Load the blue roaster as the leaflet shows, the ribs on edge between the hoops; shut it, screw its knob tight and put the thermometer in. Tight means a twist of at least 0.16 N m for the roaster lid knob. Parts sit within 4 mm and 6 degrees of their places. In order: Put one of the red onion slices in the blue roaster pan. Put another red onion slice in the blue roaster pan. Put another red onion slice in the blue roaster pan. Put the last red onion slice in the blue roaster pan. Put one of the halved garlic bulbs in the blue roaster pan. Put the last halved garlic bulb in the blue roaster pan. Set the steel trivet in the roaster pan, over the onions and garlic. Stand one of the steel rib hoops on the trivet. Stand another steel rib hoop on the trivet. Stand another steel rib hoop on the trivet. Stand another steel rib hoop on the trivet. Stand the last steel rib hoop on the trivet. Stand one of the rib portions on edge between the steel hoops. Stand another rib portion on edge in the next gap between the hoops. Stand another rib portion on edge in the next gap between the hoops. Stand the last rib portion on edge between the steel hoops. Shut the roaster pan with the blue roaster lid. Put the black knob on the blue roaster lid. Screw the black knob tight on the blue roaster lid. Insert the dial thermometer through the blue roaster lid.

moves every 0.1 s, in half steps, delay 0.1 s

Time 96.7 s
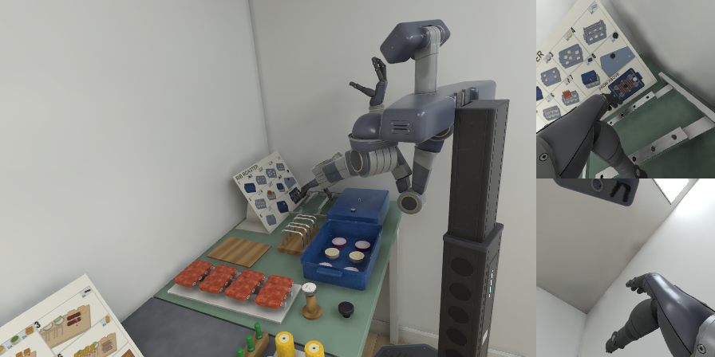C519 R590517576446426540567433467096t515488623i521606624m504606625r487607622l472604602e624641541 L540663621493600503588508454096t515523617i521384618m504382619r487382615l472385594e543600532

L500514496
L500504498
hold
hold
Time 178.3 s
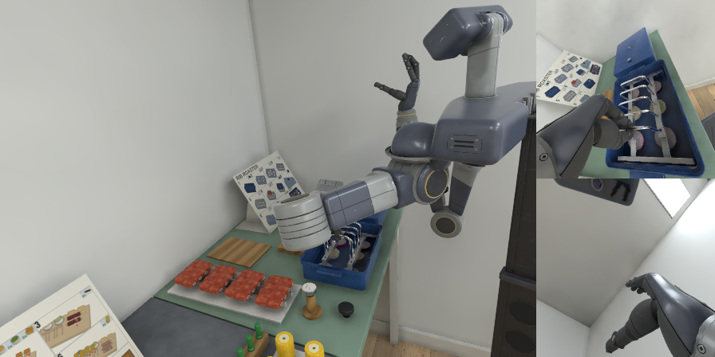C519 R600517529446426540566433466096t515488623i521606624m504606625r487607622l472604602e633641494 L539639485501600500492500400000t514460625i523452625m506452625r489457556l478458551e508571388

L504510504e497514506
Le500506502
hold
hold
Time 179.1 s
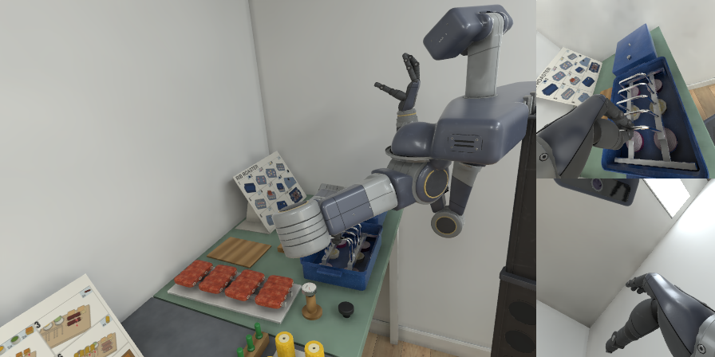C519 R600517529446426540566433466096t515488623i521606624m504606625r487607622l472604602e634641494 L539642486500600500492500400000t515460624i524452625m506452625r489457556l478458551e508575389

L502514500
L502514500
L504510500
L502508498e500504500
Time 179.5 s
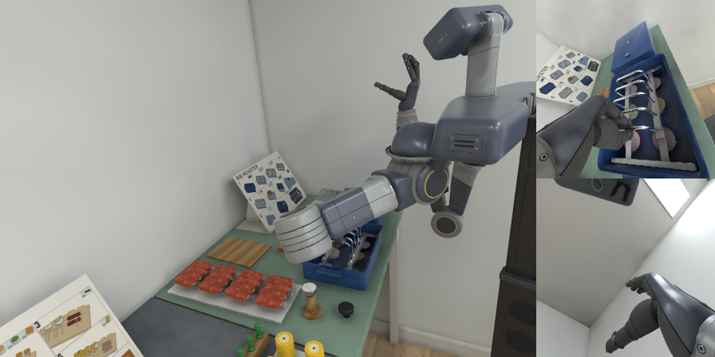C519 R600517529446426540566433466096t515488623i521606624m504606625r487607622l472604602e634641494 L539646486500600500492500400000t515460624i524452625m506452625r489457556l478458551e508577389

Le500500502
hold
Lt503489497
hold
Lt503492498i499503499m500503499
L502500500t501497499i500501500m500501500
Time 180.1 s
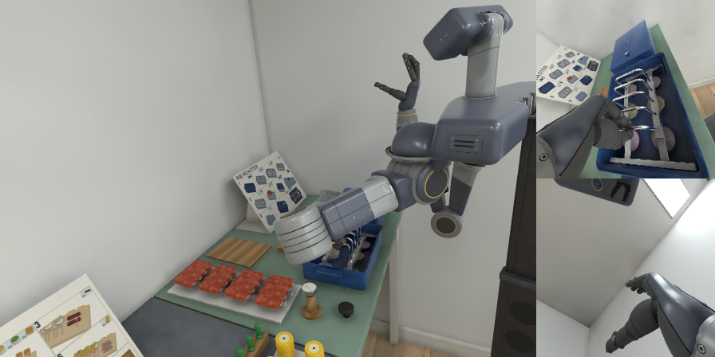C519 R600517529446426540566433466096t515488623i521606624m504606625r487607622l472604602e634641494 L539646486500600500492500400000t515460625i524452625m506452625r489457556l478458551e508577389

L502502498t500501500i500499500m500499500
Lt500502499i500498500m500498499
L502498496t500503500i500497501m500496500
L500496496t500504500i501492502m500495500
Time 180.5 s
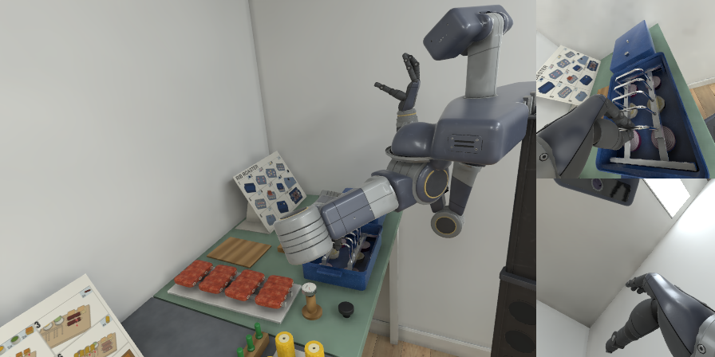C519 R600517529446426540566433466096t515488623i521606624m504606625r487607622l472604602e634641494 L539646485500600500492500400000t515462624i523451625m506450625r489457556l478458551e508577388

L500494496t500508500i500489499m500489500r500502503l501502502
L502482498t500505500i500486499m500491500r500501503l500501503
L502468500i500487500r500502506l501502506
L504462500i500496500r500501504
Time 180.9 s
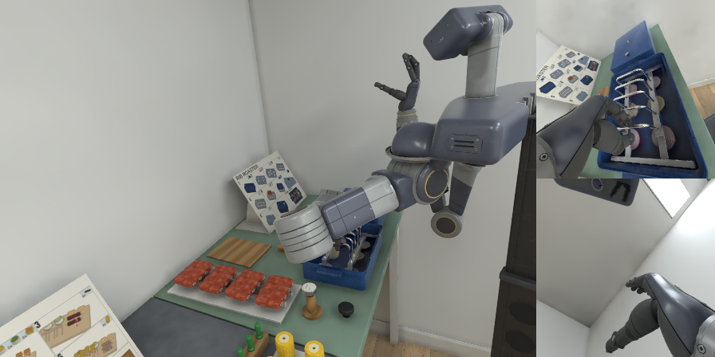C519 R600517529446426540566433466096t515488623i521606624m504606625r487607622l472604602e634641494 L538644485500600500492500400015t515468624i524439625m507438625r490458559l478460554e508574388

L504460498r500500502l500500503e498466500
L502462498r500500502l500500502e498466500
L502466500e500472500
L502468500r500500502e500474498
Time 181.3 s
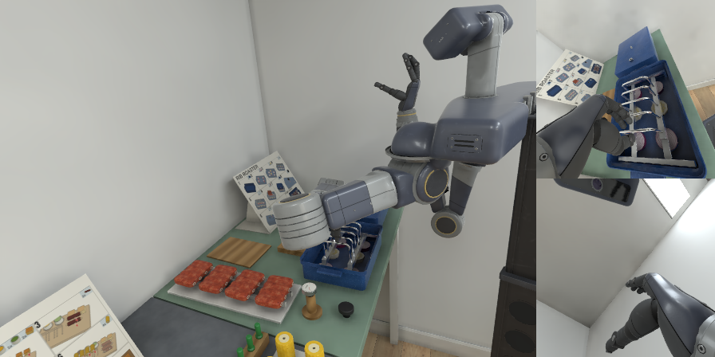C519 R600517529446426540566433466096t515488623i521606624m504606625r487607622l472604602e634641494 L538635485500600500492500400016t515468625i523438625m506438625r490459563l478461558e508567388

L502470500r500500502l501500501
L504480500
hold
Lr500501501
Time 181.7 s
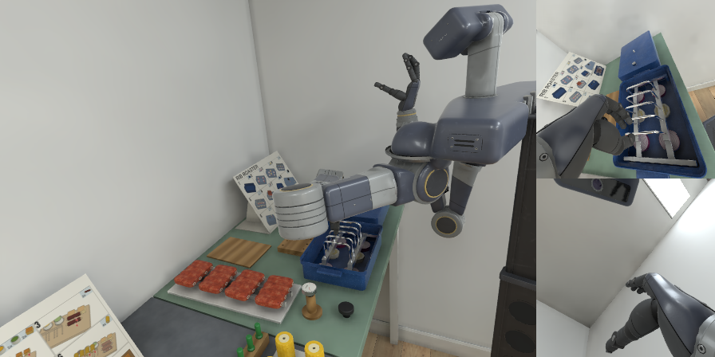C519 R600517529446426540566433466096t515488623i521606624m504606625r487607622l472604602e634641494 L538630485500600500492500400016t515468625i523438625m506438625r490459565l479461559e508564387

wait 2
Lt500504501i500494502m500503498
Lt499517502i498480503m499514486
Lt500532501i496467501m499520467
Lt500537498i493466497m499511460
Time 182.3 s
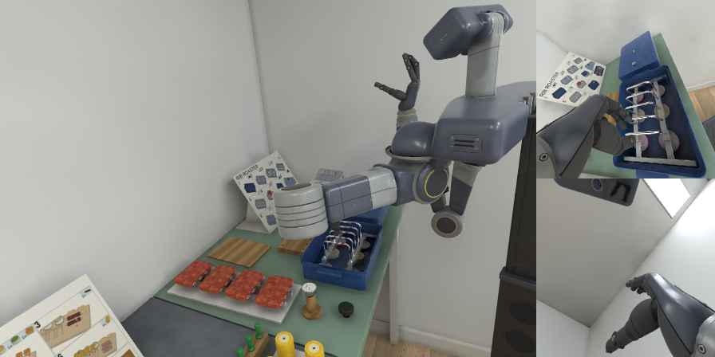C519 R600517529446426540566433466096t515488623i521606624m504606625r487607622l472604602e634641494 L538630485500600500492500400028t514479626i522423628m506449615r490460566l479461559e508564387

Lt501527496i494478495m501502469
Lm501499484
Lm501500493
hold
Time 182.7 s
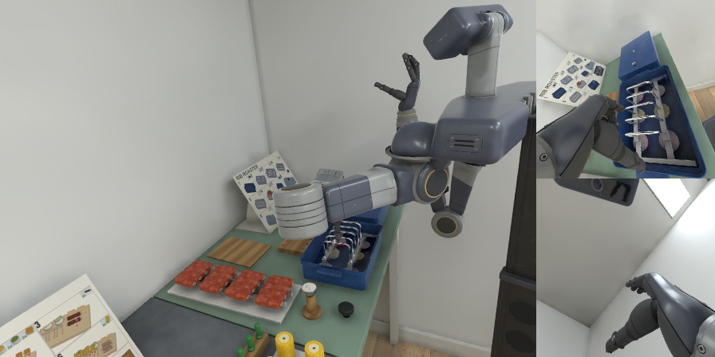C519 R600517529446426540566433466096t515488623i521606624m504606625r487607622l472604602e634641494 L538630485500600500492500400069t515511623i516398625m506456577r490460566l479461559e508564387

hold
hold
L496500496498504504500t499487501i499507500
L491502491493510505500t499483501i499511500
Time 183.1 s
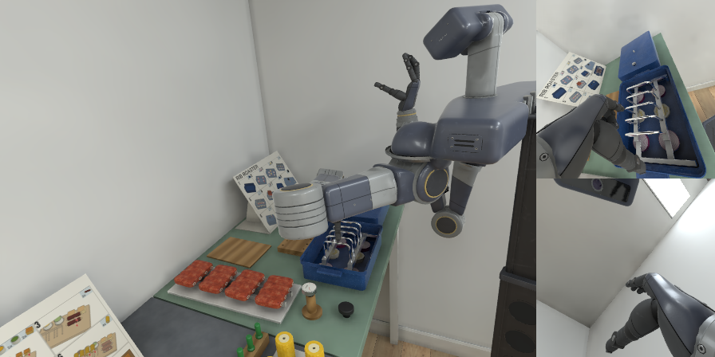C519 R600517529446426540566433466096t515488623i521606624m504606625r487607622l472604602e634641494 L538630485499600499491499400066t515509624i515400625m506456575r490460566l479461559e508564387

L483504488487518507500t500485501i500511500
L479506486483524508500t500487500i500511499
L478506484483526508500t500486500i500512500
L476508483483528510500t500488500i500513500
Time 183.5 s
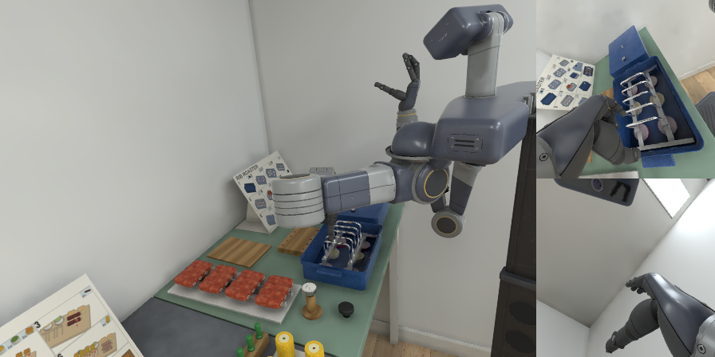C519 R600517529446426540566433466096t515488623i521606624m504606625r487607622l472604602e634641494 L533632481493599489475487404037t515489624i515417625m506456575r490460566l479461559e507559390

L474508481481530512500t501490500i501510500m500500499r500500499
L474508479479530510500t500501500i500502500m500501500r501500500
L474508481481528510500t500497499i500506499r501500500e493484527
L474508481481528512500t501483497i502520496m500500498r500500498l500500498
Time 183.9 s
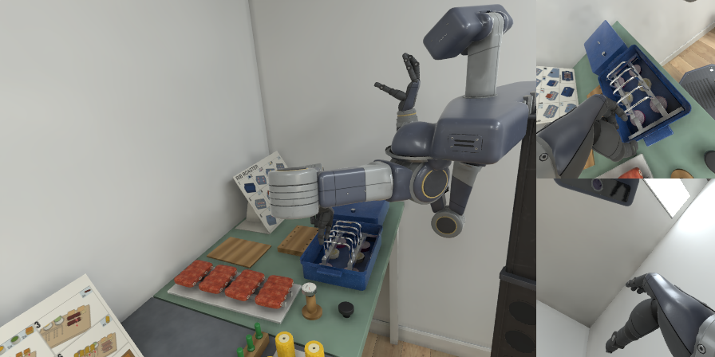C519 R600517529446426540566433466096t515488623i521606624m504606625r487607622l472604602e634641494 L526634477481595477456471415026t515482624i515425625m506457574r491460566l479461559e506556395

L474508479479530512500t500495500i500505500m500500499r499500500l500501500
L474508479479530510500t500505501i499492501m500500501l500500501
L474508479481528510500
L476508479481528512500e492514521
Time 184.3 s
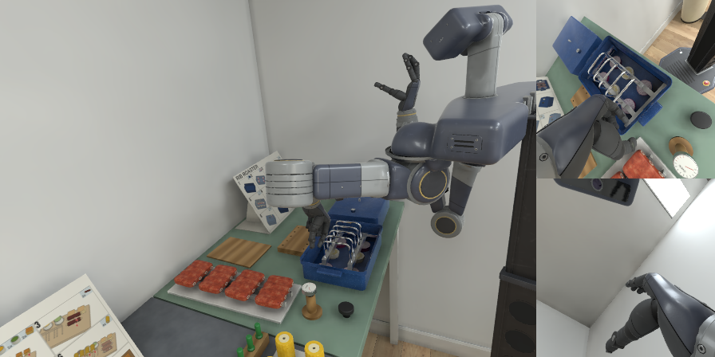C519 R600517529446426540566433466096t515488623i521606624m504606625r487607622l472604602e634641494 L519636472467589469441455433023t515480624i515426625m506457574r490460566l479461560e504554400

L474508479481530512500e492516521
L474508481481530510500
L474508479481528512500
L476510479481528512500
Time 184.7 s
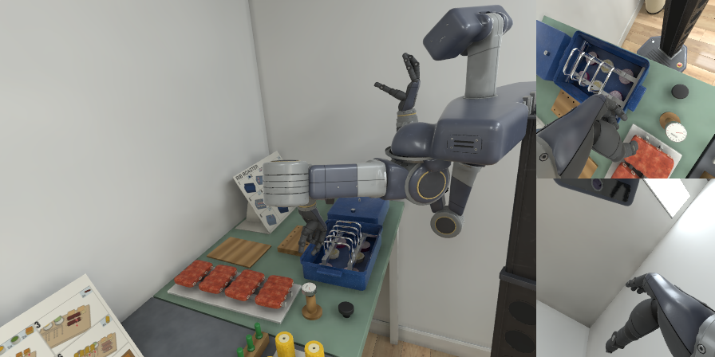C519 R600517529446426540566433466096t515488623i521606624m504606625r487607622l472604602e633641494 L512638467452580465433441455026t515482624i515425625m506457575r490460566l479461560e503556405

L476510479481528510500
L476508477481530510500
L474508477481530512500
L474508477481528512500
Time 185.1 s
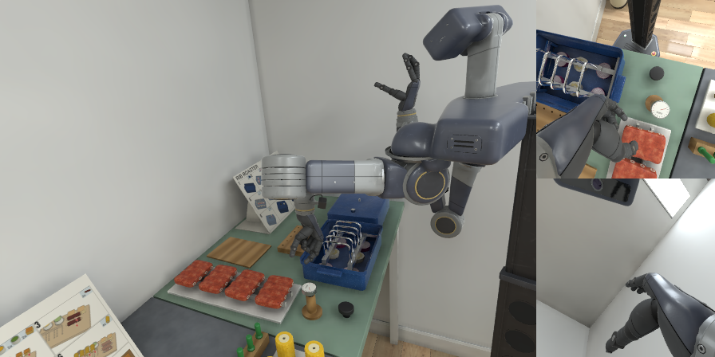C519 R600517529446426540566433466096t515488623i521606624m504606625r487607622l472604602e633641494 L505640462438571467431430481026t515482624i515425625m506457575r490460566l479461560e502554410

L474508477479528510500e498488522
L476510479481528510500e499488526
L478508480483526510500
L482510482485522509500
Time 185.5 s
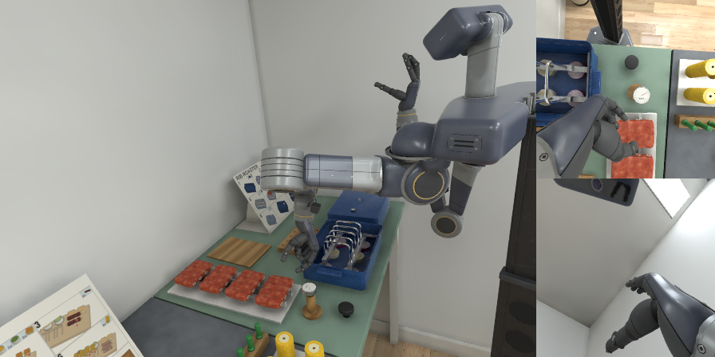C519 R600517529446426540566433466096t515488623i521606624m504606625r487607622l472604602e634641494 L498642458426561472435424506026t515482624i515425625m506457575r490460566l479461560e502552414

L486524484489518507500
L491538489492512503500
L496538496496506502500
L502532498
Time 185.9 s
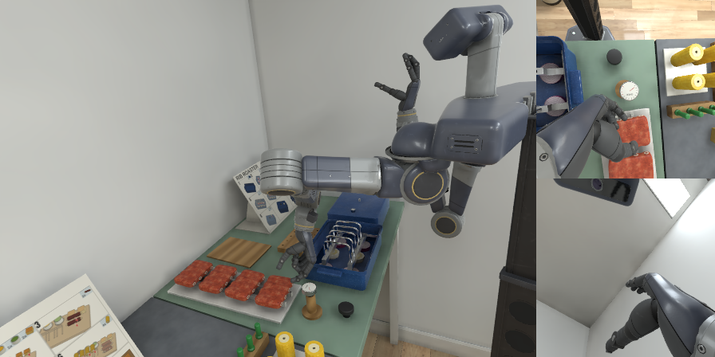C519 R600517529446426540566433466096t515488623i521606624m504606625r487607622l472604602e634641494 L495649456421556475439423517026t515482624i515425625m506457575r490460566l479461560e501556417

L504518500
hold
hold
hold
L500514498
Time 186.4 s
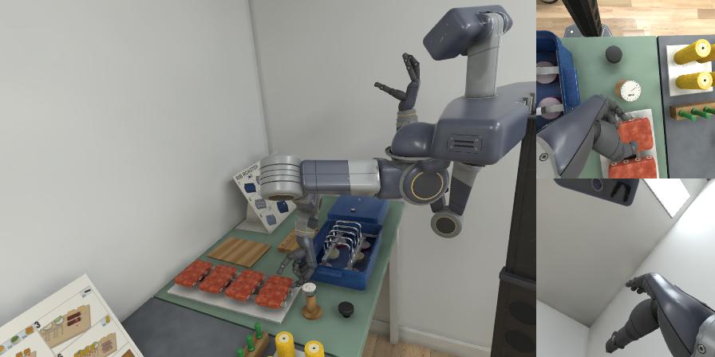C519 R600517529446426540566433466096t515488623i521606624m504606625r487607622l472604602e634641494 L496651456421556475439422517026t515482624i515425625m506457575r490460566l479461560e501558418

L498528498
L498532500
L496532500502502500500e499518512
L498534498
